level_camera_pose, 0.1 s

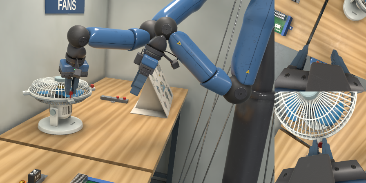R -226 323 1093, -16 94 30, 88 0 48, 14. L 15 268 992, -37 93 0, 1 0 100, 66. Base. Camera 1376, 2 27 96, 100 -8 0
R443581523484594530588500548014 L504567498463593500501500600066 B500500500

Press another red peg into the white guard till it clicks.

R443582524484594529588500548000
